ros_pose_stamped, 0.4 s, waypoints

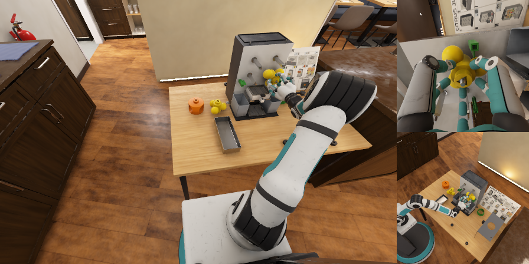R 704 -383 235, 100 1 -1, -1 87 -50, 56, tips 0 -36 146, 34 -11 146, 21 29 147, -21 29 147, -34 -11 146. Base. Head -9 52. Camera 17 173 724, 61 -9 -78, -15 -99 0
pose: {position: {x: 0.7038, y: -0.3825, z: 0.2348}, orientation: {x: -0.187, y: 0.687, z: -0.178, w: 0.679}}
gripper: {position: 0.0564}
thumb: {thumb_x: 0.0000, thumb_y: -0.0359, thumb_z: 0.1463}
index: {index_x: 0.0339, index_y: -0.0111, index_z: 0.1463}
middle: {middle_x: 0.0213, middle_y: 0.0294, middle_z: 0.1467}
ring: {ring_x: -0.0212, ring_y: 0.0295, ring_z: 0.1465}
little: {little_x: -0.0339, little_y: -0.0111, little_z: 0.1463}
base: {forward: 0.0000, left: 0.0000, turn_left: 0.000}
head: {pan: -0.150, tilt: 0.900}

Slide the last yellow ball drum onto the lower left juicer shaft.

pose: {position: {x: 0.6960, y: -0.3825, z: 0.2355}, orientation: {x: -0.187, y: 0.687, z: -0.179, w: 0.679}}
gripper: {position: 0.0540}
thumb: {thumb_x: 0.0000, thumb_y: -0.0350, thumb_z: 0.1462}
index: {index_x: 0.0329, index_y: -0.0110, index_z: 0.1463}
middle: {middle_x: 0.0203, middle_y: 0.0285, middle_z: 0.1467}
ring: {ring_x: -0.0203, ring_y: 0.0285, ring_z: 0.1465}
little: {little_x: -0.0338, little_y: -0.0110, little_z: 0.1463}
base: {forward: -0.0001, left: 0.0000, turn_left: 0.000}
